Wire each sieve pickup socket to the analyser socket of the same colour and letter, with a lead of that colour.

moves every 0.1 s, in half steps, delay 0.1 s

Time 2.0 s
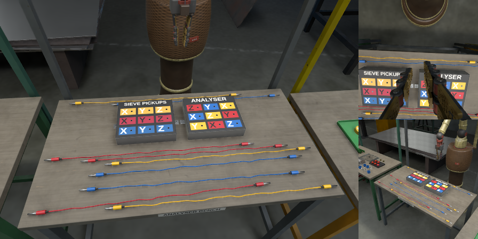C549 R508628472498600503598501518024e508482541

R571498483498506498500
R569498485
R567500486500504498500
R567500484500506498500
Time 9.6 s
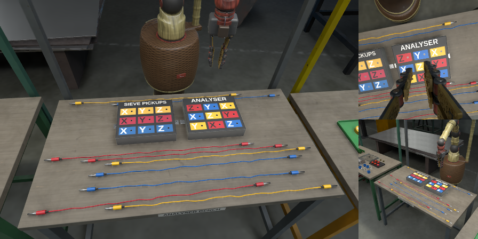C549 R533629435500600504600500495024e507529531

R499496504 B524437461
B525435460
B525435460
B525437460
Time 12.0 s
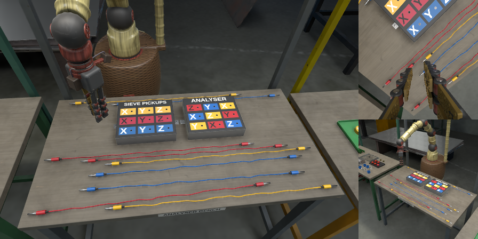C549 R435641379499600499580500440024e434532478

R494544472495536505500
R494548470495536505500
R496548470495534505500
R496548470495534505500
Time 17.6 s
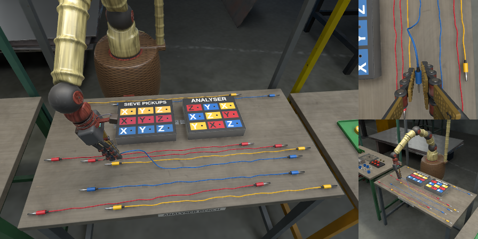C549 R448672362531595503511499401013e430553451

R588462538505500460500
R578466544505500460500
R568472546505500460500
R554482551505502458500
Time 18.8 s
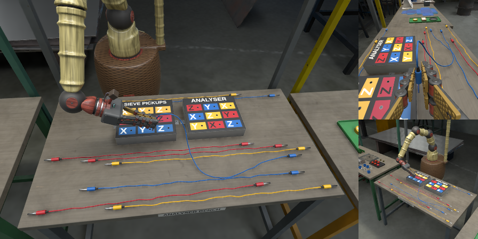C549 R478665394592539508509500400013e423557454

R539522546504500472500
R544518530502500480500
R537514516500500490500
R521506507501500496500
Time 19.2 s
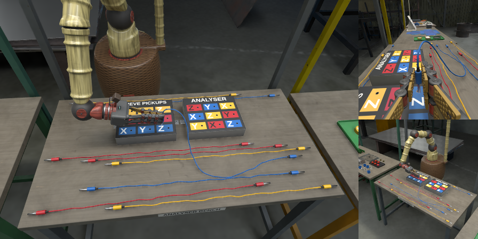C549 R484669403598519510510500400013e423566449

hold
hold
hold
hold
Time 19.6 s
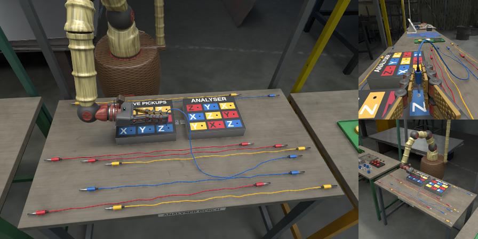C549 R487671404598517510510500400013e425567448

hold
hold
hold
hold
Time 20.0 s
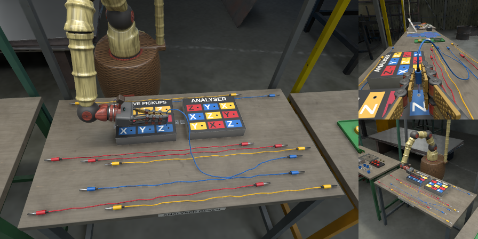C549 R487671403598517510510500400013e425567448

R507506504
R513514505
R511518505
R503516503
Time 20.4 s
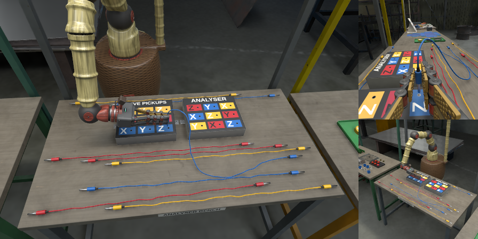C549 R489672404598517510510500400013e425568447

R499516504
R499514504
hold
R498500502
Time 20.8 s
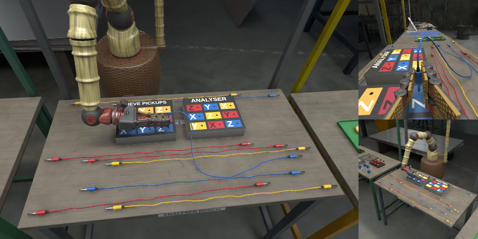C549 R489676404598517510510500400013e426571445

hold
hold
hold
R500506502
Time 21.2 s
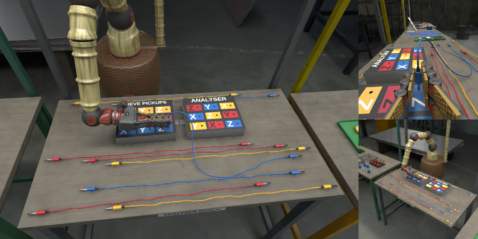C549 R489677404598517510510500400013e426572445

R500516502500500502500
R500522502499500504500
R500530502499500506500
R500528502
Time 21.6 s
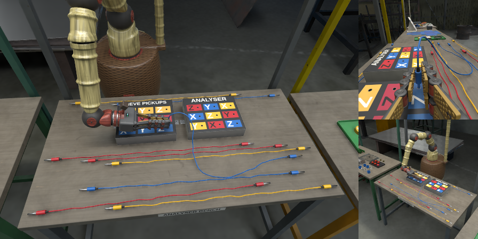C549 R489679404598518510510500400013e426574444

R500534502501500506500
R500534502
R502520502500500508500
hold
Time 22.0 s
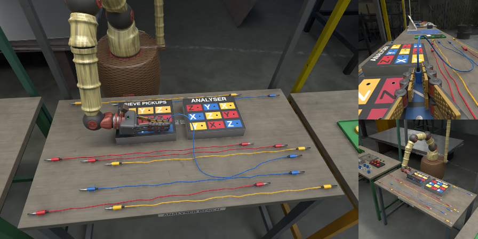C549 R489683404598517510510500401013e425577442

hold
hold
hold
hold
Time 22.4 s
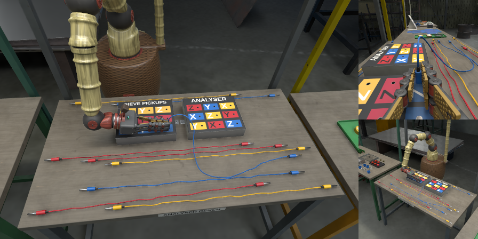C549 R489683404598518510510500401013e426576442

hold
hold
R500506502500502502500
R500500502500502500511
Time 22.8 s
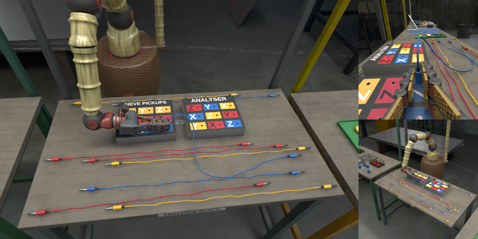C549 R489683404598518510510500401013e426577442

R500498502
hold
hold
hold
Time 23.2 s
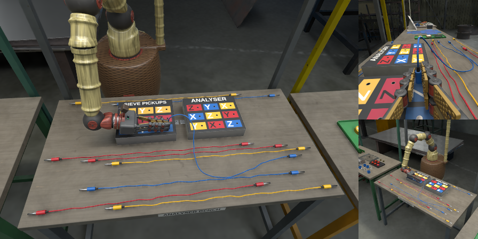C549 R489683404598517510510500401013e425576442

R500498502500500500500
hold
hold
R495494503
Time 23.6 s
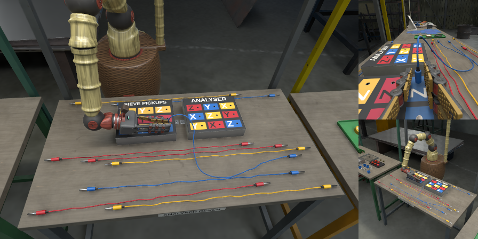C549 R489683404598517510510500400024e425576442

R482492500500500502500
R466486498499500506500
R454474496498500518500
R450462495498500528500
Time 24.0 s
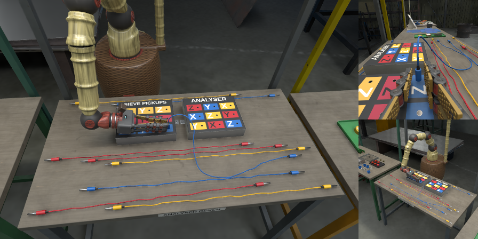C549 R486682404598519510510500400024e423575444

R448458493497500534500
R449462489496500538500
R447466480496500538500
R446470476496498538500
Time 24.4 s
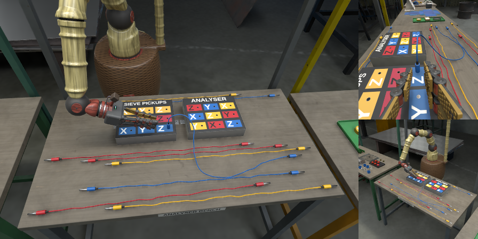C549 R475675402591542508509500400024e421559454

R445476471498498538500
R447478470496500538500
R447480470496500538500
R447482470496500538500
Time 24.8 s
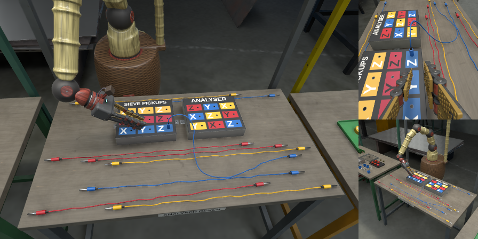C549 R463670396576565507509500400024e422549462

R446484467496498538500
R448490468496498538500
R448494468498500538500
R448496468496500538500
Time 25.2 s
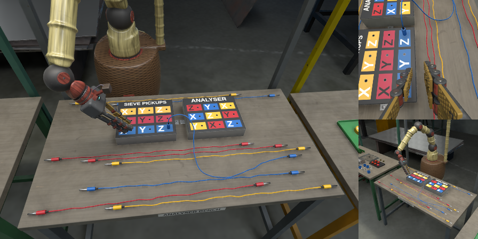C549 R451667389556583505510500401024e424543466

R447498470496500538500
R447502470496500538500
R447508470495500540500
R450512468495500540500
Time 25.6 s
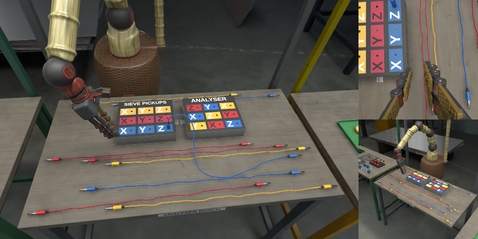C549 R440667382531595503510500400024e427542466

R449514470496500538500
R449520472496500538500
R451530473496500538500
R457538474497500534500
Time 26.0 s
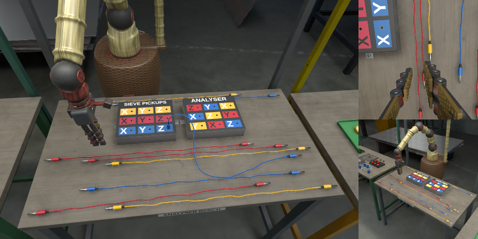C549 R429671375504600500510500400024e430543463

R469538483498498526500
R480530489498498518500
R488516497498500510500
hold
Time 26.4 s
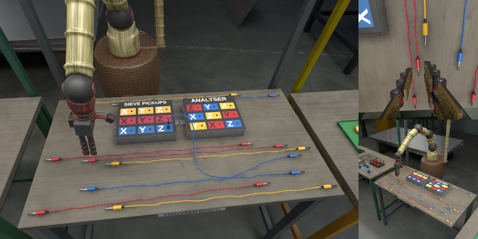C549 R421678371485599499510500401024e433548457

hold
hold
hold
hold
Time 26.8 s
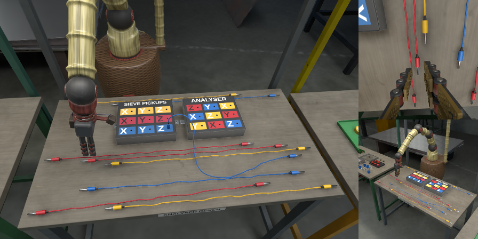C549 R421679370483599498510500401024e433549457

hold
R502498502
hold
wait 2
R497508503501500496500
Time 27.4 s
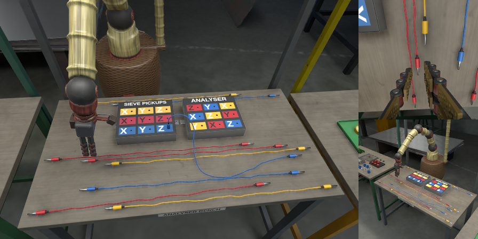C549 R421679371483599498510500401024e433549457

R497522503502500490500
R495538503502498484500
R495548503500498480500
R497550503500498482500
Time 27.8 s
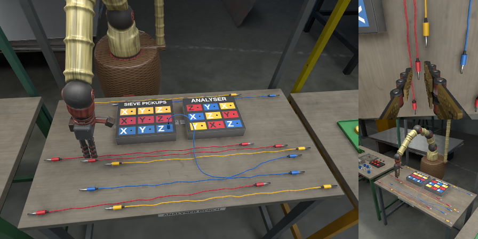C549 R421686371492600499511500401024e429552454

R497548503501500486500
R500536502
R500524502500500498476
R502510502
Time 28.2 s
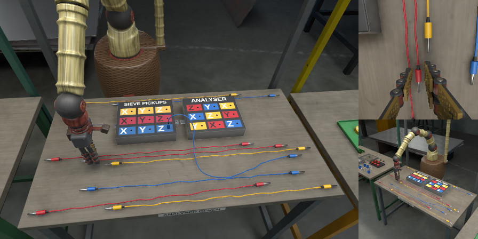C549 R421695371500600500511500401024e427556450

R499502504
hold
hold
R500498500
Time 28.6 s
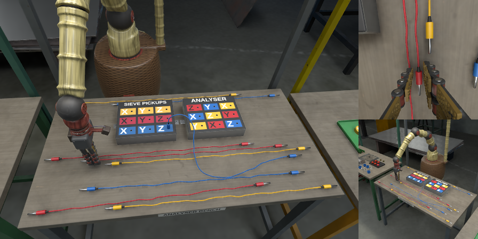C549 R421696371500600500511500401014e427557449

hold
hold
hold
R502482502499500496500
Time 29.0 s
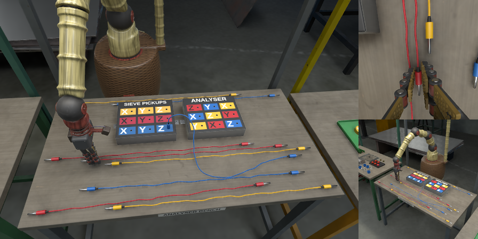C549 R421696371500600500511500401013e427557449

R505462503500500492500
R509444506502500482500
R514436509504500472500
R526436512504500464500
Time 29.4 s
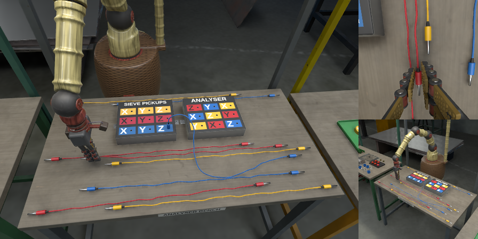C549 R422690371506600500511500401013e426554452

R538436513504500462500
R557442519504500462500
R572448524504500464500
R586456529506500464500
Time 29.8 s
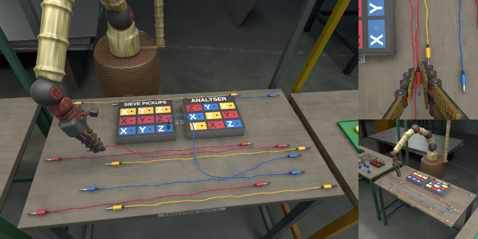C549 R430678374532595503511499401013e422550456

R593462531505500466500
R595468531505500466500
R595468531503500466500
R593470535503500466500
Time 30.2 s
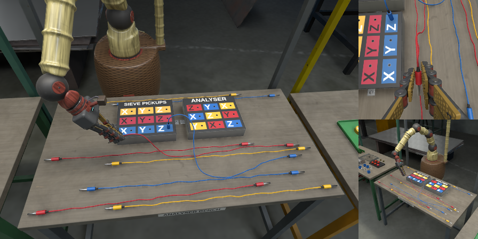C549 R449670380553585506511500401013e424548459

R590472538504500464500
R579476542504500462500
R566482545505500460500
R553490549505500460500
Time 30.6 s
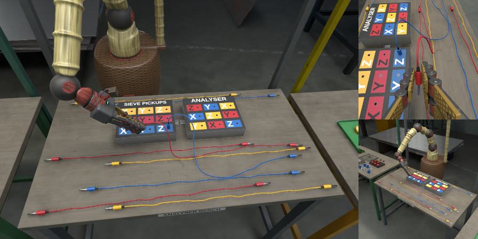C549 R467664387572569507510500401013e426547461

R540494550504500462500
R527500555504500462500
R516504557504500462500
R503508558504500462500
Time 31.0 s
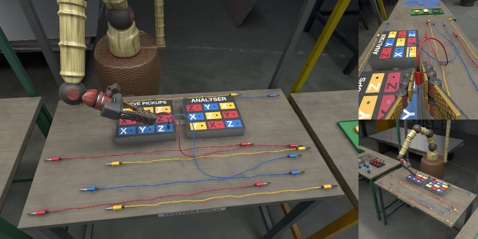C549 R477664399590544509510500401013e423553458

R497512559504500462500
R501518560504500462500
R512520558504500464500
R528522549503500468500
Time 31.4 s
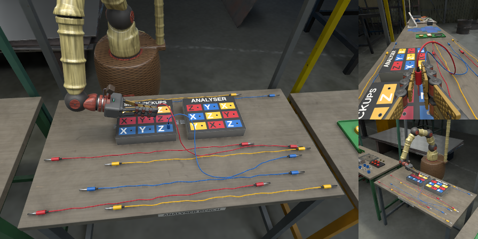C549 R477666409597521509509500400013e419561453

R540522540504498474500
R541518526502498484500
R534512514500500492500
R519504508
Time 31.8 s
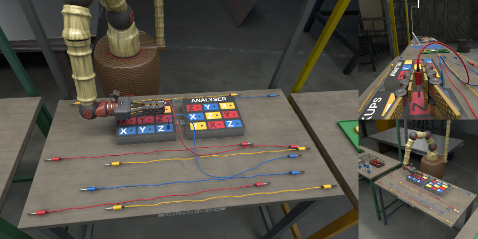C549 R484671417599502510510500401013e421572446

hold
R500496502500500500500
hold
R500498500
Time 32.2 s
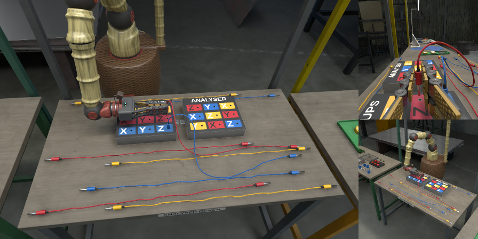C549 R487672418600500510510500400013e422573446

R502504500
R504510501
R504514501
R502514500
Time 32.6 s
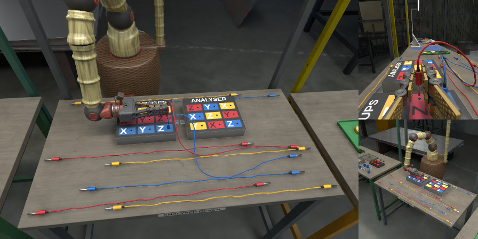C549 R487673418600500510510500400013e423575445

R500514502
R498514502
hold
R500500502
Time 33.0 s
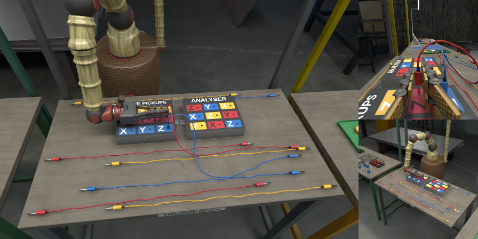C549 R488677418600500510510500400013e423578443

hold
hold
R500500502499500506500
R500504502499500512500
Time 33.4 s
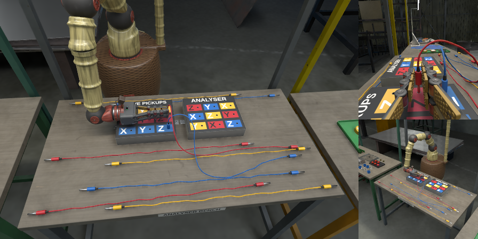C549 R488678418600501510510500400013e423577443

R500506502498500520500
R498510502497500524500
R498518502499500522500
R498526502500500518500
